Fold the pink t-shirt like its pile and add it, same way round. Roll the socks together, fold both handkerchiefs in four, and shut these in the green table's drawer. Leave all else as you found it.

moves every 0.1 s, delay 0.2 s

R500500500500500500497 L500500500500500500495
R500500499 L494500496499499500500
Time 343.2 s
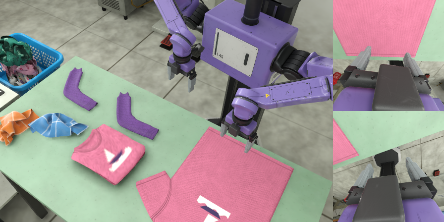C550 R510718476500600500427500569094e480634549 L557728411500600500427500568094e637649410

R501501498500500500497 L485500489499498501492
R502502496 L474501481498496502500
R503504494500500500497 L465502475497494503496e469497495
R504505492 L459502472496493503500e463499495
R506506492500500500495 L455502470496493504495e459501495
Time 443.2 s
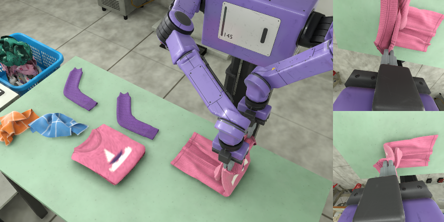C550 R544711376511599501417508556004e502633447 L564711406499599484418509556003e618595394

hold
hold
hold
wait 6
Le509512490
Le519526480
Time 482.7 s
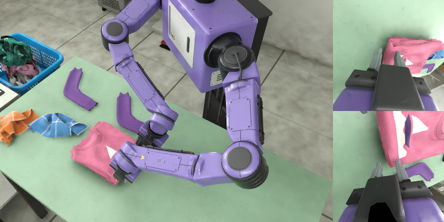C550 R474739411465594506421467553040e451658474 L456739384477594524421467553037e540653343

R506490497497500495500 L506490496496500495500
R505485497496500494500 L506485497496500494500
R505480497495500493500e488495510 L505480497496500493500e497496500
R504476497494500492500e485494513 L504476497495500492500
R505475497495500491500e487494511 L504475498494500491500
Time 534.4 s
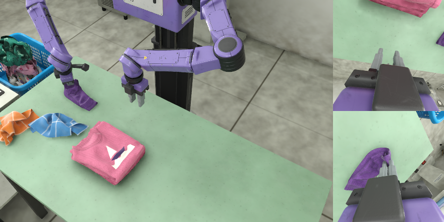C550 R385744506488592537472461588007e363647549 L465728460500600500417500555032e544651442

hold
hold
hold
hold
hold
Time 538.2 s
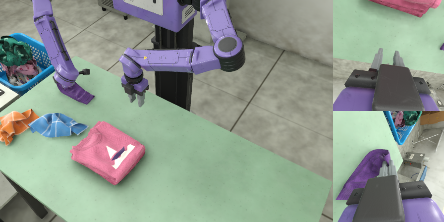C550 R375736508462566564466425557006e373646533 L465728460500600500417500555032e544651442

R483499511501497501500e492496510
R487499509502497501500e494498508
R491498507502496501500
R496498502503496502500
R500498499503495503500
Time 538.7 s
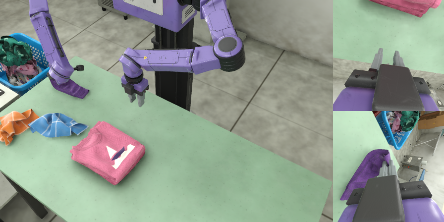C550 R368736513458565563464424554006e370645537 L465728460500600500417500555032e544651442

R505498494505494504500
R508497492506492505500
R511497489508492506490
R512497488508491507500
R512498488508492507500e524508478
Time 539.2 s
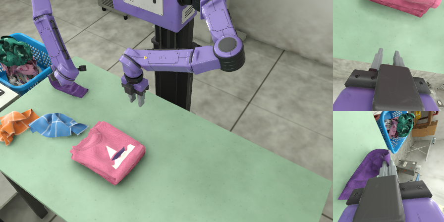C550 R370735511447557563464418544006e375645531 L465728460500600500417500555032e544651442

R511498490507493506500e519506485
R507499494
hold
hold
hold
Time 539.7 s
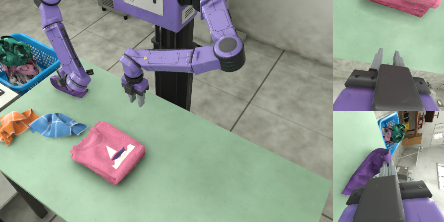C550 R374734507438547563467412533006e383648524 L465728459500600500417500555032e544651442

hold
hold
hold
R503500499501498501500
R505500499501495501500
R509500498501493501500
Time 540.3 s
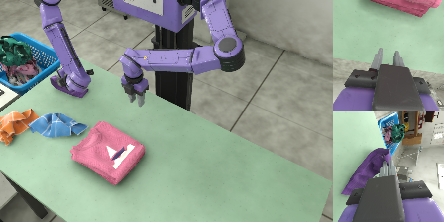C550 R374734507438547563467412533006e383648524 L465728460500600500417500555032e544651442

R510500497501492501500
R511501496501491501500
R511502496501491501500
R511502497501491501500
R511502498501492501500
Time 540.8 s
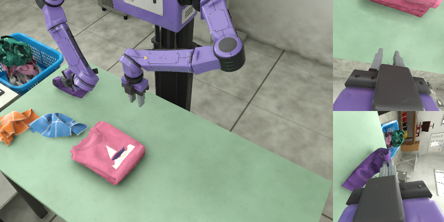C550 R379735505430545555465411528005e386648522 L465728460500600500417500555032e544651442

R510503498501493500500
R508504498501494500500e503505499
R507506498500494499500
R507508498499494499500
R506509499499494499500
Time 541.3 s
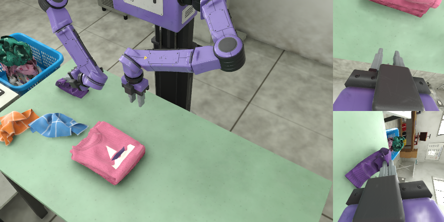C550 R383736504424544547462410523005e388649520 L465728460500600500417500555032e544651442

R506509499499495498500
R505508499500496498500
R504507499500497498500
R502505500
hold
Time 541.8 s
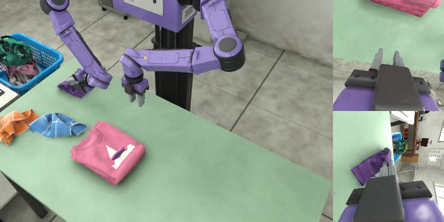C550 R385740503422546541459411521005e389652520 L465728460500600500417500555032e544651442

hold
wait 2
R501502500500499500500
R501505499499499499500
R503508499499499498500
R503509499499498498500e498510503
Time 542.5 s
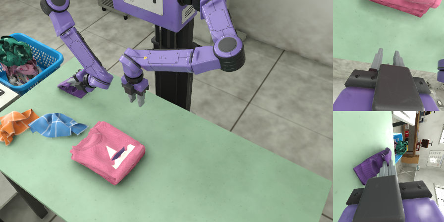C550 R386742503421547540458412521005e389653520 L465728460500600500417500555032e544651442

R504510499499498498500
R503511499499498498500
R503510500499498497500
R503508500
hold
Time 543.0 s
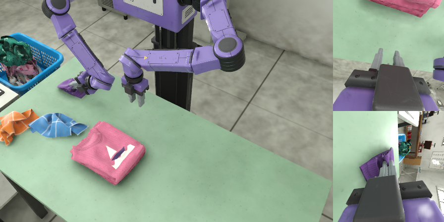C550 R387746503422550537455414522005e389657521 L465728460500600500417500555032e544651442

R501502500
hold
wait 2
R500500500500500500508
hold
R500500500500500500510
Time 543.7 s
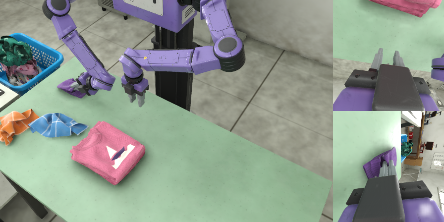C550 R388747503422551537454414522007e389657522 L465728460500600500417500555032e544651442

hold
R501499500500500500494
hold
hold
hold
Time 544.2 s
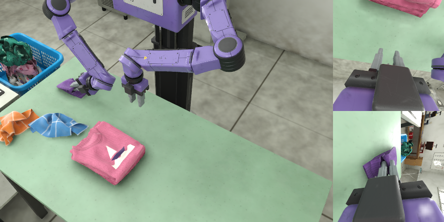C550 R388747503422551537454414522011e389657521 L465728460500600500417500555032e544651442

R500500500500500500505
hold
R500500499
hold
hold
hold
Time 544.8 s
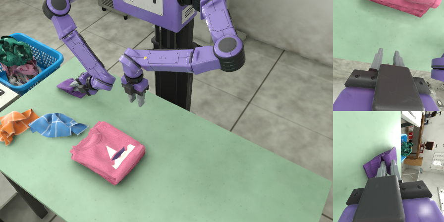C550 R388747503422551537454414522016e389657521 L465728460500600500417500555032e544651442

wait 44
R501500500500500500503
R501499500
R503499499
R504498498
R507498497
R509497496
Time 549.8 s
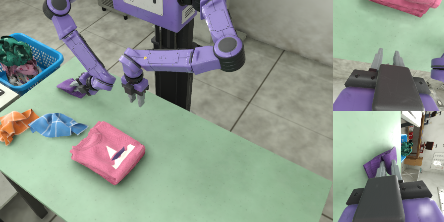C550 R389747502422551537454414522019e390657521 L465728460500600500417500555032e544651442

R510496496
R509496496e505500497
R507495496500500500503
R505495498
R502494499499501498503
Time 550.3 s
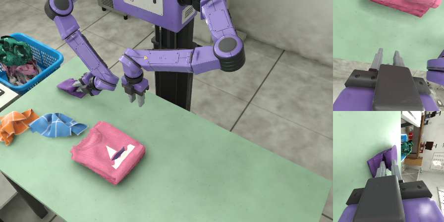C550 R393745501422551537454414522020e392656519 L465728460500600500417500555032e544651442

R500493500497502495500
R499491500495503491504
R499489501493504488500e471486517
R498487501491506485504e466487523
R498487501490507483500
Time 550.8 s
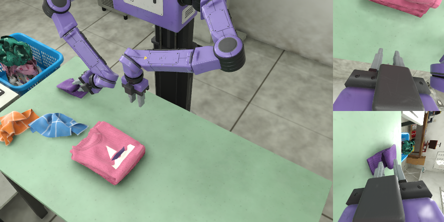C550 R393742500427558536448419527029e386652522 L465728459500600500417500555032e544651442

R497487501489507482504
R498488502490506481500
R498488502490506483503e468493537
R498489501492506485500
R498493501494504489500
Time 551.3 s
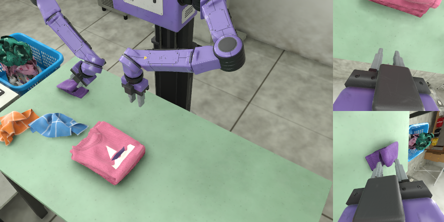C550 R393736501450581531432441544040e370646536 L465728460500600500417500555032e544651442

R499496500497502494500
hold
hold
hold
hold
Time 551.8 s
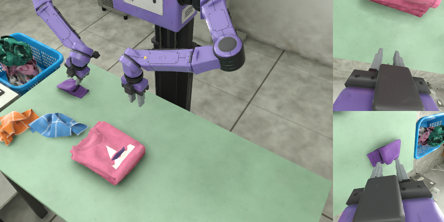C550 R392734501462588527428453551040e366646543 L465728460500600500417500555032e544651442

R496501503497501496503
R493501505494502492505
R489502508491503489500
R487503509489504487503e480507548
R486504510488504486500
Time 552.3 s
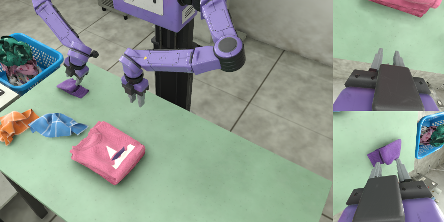C550 R391734502467591524426459554045e362646550 L465728459500600500417500555032e544651442

R485504510487504484500
R485505510486504484500
R485505510486505483505
R485506510486505483500
R486506509486504483500
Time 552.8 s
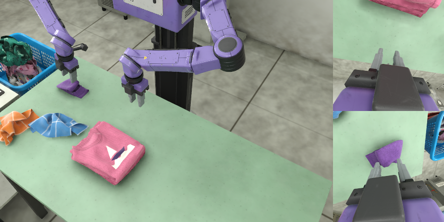C550 R384736506490599506424489564053e356649575 L465728460500600500417500555032e544651442

R487507508487503485500
R488506507488503486505
R490506506490503488500
R492506505491502490500
R495507503493501492500
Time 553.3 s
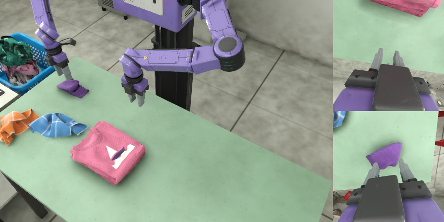C550 R378739510515598486429520567058e357649593 L465728460500600500417500555032e544651442

R497508502494501494500
R499509501495500495500
R500510501496500495500
R499511501496500496500
R499512501496500496500
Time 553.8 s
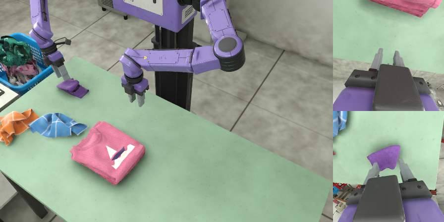C550 R376742511525594476433535565058e358650597 L465728460500600500417500555032e544651442

R499512501497500497500
R500511501497500497500
R500509500
R500508500
R501506500e501506500
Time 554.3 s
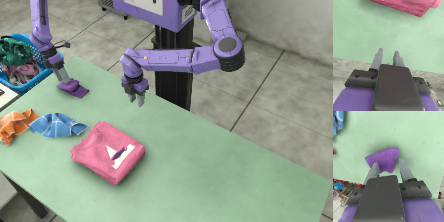C550 R376748512530591471435542563058e358651597 L465728460500600500417500555032e544651442

R501506500e501506501
R500505500e500503498
Re500502498
R499502500
hold
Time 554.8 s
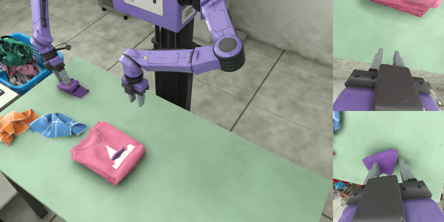C550 R376751511530591471435542563058e358653597 L465728460500600500417500555032e544651442

hold
hold
hold
R501500499500500500495
R502500498500500500489
R503501498
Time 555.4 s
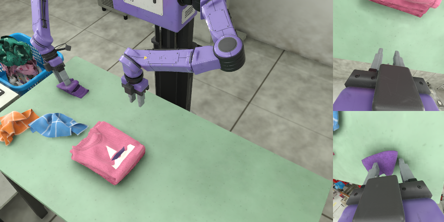C550 R376751511530591471435542563053e358653597 L465728460500600500417500555032e544651442

R503502498500500500494
R503502498
R503502497500500500494
R503502497
R503502497500500500495
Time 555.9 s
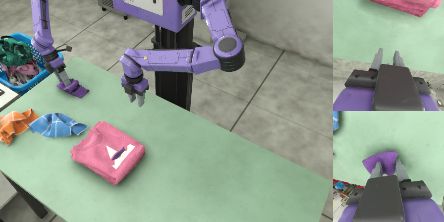C550 R377752510530591471435542563035e358654596 L465728460500600500417500555032e544651442

R503502497
R503502497500500500494
R503502497
R503502497500500500494
R503502497
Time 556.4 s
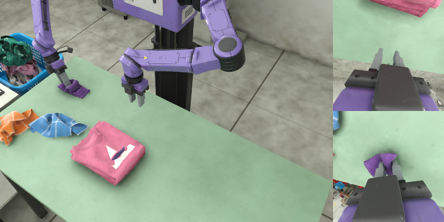C550 R379753509530591471435542563024e358655594 L465728460500600500417500555032e544651442

R503502498500500500494
hold
R501501499
R501501499
R501501499500500500495
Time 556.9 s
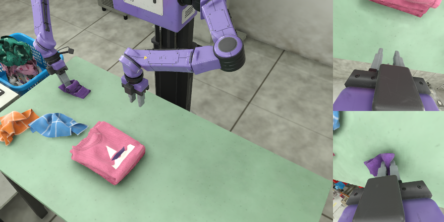C550 R380753508530591470435542563014e358655593 L465728460500600500417500555032e544651442

hold
hold
hold
R500502500500500500495
R501502500500500500495
hold
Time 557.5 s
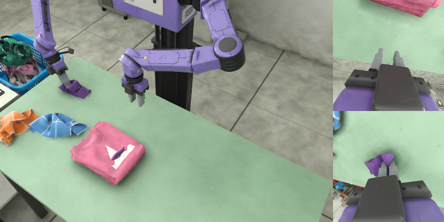C550 R380753508531590470435543563008e358655593 L465728460500600500417500555032e544651442

hold
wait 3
R497502503503500502500
R494501505505499504500
R491500507507499507500
R490498508508498508500
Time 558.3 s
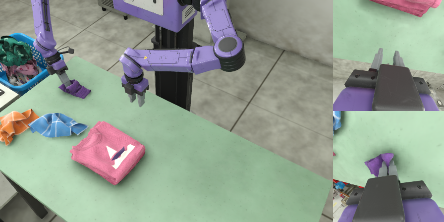C550 R380752508530591471435541563008e358655593 L465728460500600500417500555032e544651442

R489497509509498510500
R490497508511497511500
R492496506511497512500
R495495504511497512500
R498495502511497513500
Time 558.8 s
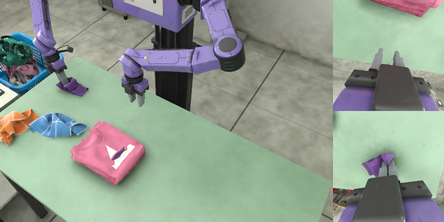C550 R375751511518597484428524565008e357653590 L465728460500600500417500555032e544651442

R499494501511497514500
R501494500512497516500
R501494500513496517500e500501469
R501493499514496518500
R501494499514496518500
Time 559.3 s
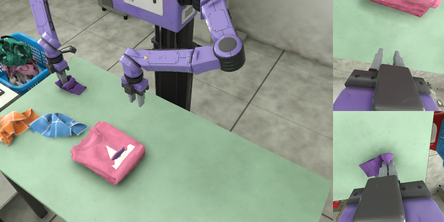C550 R375749512497600502423497564008e356652579 L465728460500600500417500555032e544651442

R501494499514496518500
R502494499514495517500
R502495499513495517500e510501460
R502495499512496517500e512502461
R504496499512496517500e515503460
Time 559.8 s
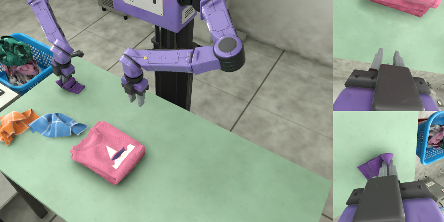C550 R375746512470593521424463554008e359651562 L465728460500600500417500555032e544651442

R505496498512495517500
R507496496511495518500
R508496495511495518500
R509496495510495518500
R509497495509495517500e528504463
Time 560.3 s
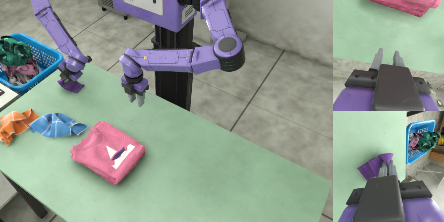C550 R377744511445577534435436540008e367652543 L465728460500600500417500555032e544651442

R508497495508495514500e526506470
R507498496506496511500e522506477
R505499498504498507500
hold
R500500500
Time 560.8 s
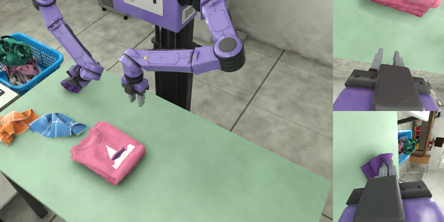C550 R381743509428558538449418527007e377654530 L465728460500600500417500555032e544651442

hold
hold
hold
hold
hold
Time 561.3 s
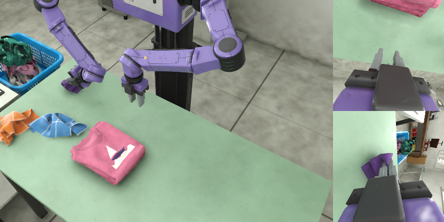C550 R381743509427556538450417526007e378654530 L465728460500600500417500555032e544651442

hold
R501500500502499505500
R502501500504499509500
R504501500506499512500
R505501499507499514500
R505501499507498514500e530512482
R505502498506498513500
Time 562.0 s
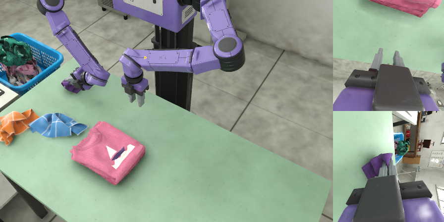C550 R382743509420544540461410520007e386656523 L465728460500600500417500555032e544651442

R506501498504498509500
R506501498502498505500
R507500497501498502500
R508501497501498501500
R509501496500498500500e511498494
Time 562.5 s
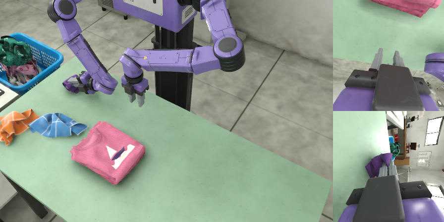C550 R385744508414531540472405513007e395659518 L465728460500600500417500555032e544651442

R509501496500498500500e513496493
R509500496500498500500
R509500496500498500500
R508500496500498500500
R506500497
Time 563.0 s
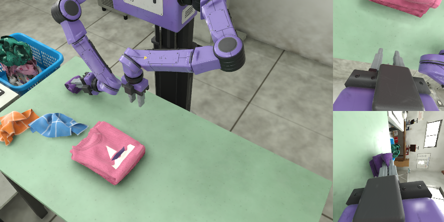C550 R389744506412531537472405512007e400659516 L465728460500600500417500555032e544651442

R504500498
hold
hold
hold
hold
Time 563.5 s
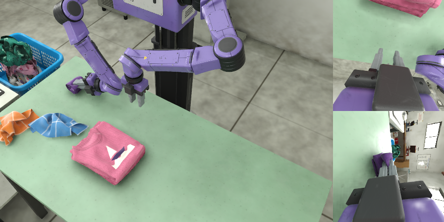C550 R391744505412531536472405512007e402659515 L465728460500600500417500555032e544651442

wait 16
R502501500500500499500
R503502499499500497500
R505502498498500495500
R506502497497500494500
R506503497497501493500
R506504497497501493500e489500505
R506503498498501494500
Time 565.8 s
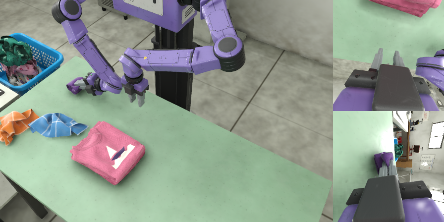C550 R393745504415538536465408515007e399658516 L465728460500600500417500555032e544651442

R505502498498500495500
R503501499499500497500
hold
hold
hold
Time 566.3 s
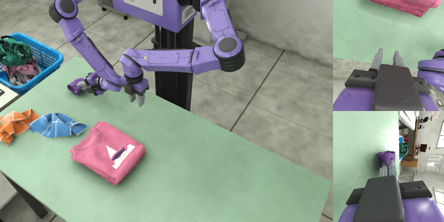C550 R395746503418545535458411518007e396658517 L465728460500600500417500555032e544651442

hold
R500500501500501499505
hold
R501500500499501498505
R501500499499501498500
R501500499499501497505
R501500499499501497500
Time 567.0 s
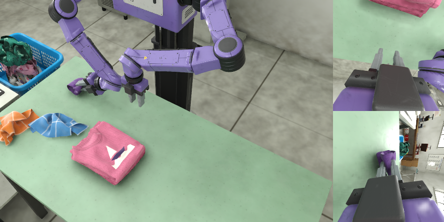C550 R395746503419547536457412519018e396658518 L465728460500600500417500555032e544651442

R502500499498501497500
R504499498498501497500
R506499497498501496500
R509498496498501495500
R511497495497501494503e494497503
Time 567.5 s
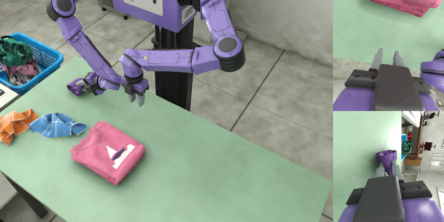C550 R396746502422551536453414521023e394657518 L465728460500600500417500555032e544651442

R511495495497501493500
R510495496497502492504
R507495498496502492500
R504494498495502491510
R501492500494501488500
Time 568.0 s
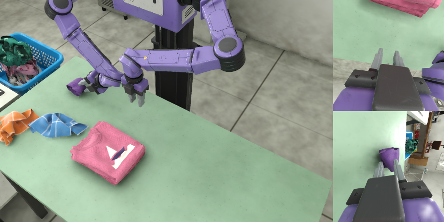C550 R400745500429561535445420526030e390654520 L465728460500600500417500555032e544651442

R499490500493501485511e467492523
R497488502492502482500e461492531
R496486502490502481510e459490537
R495485502490502480500e460491542
R495485502490501481510e464493544
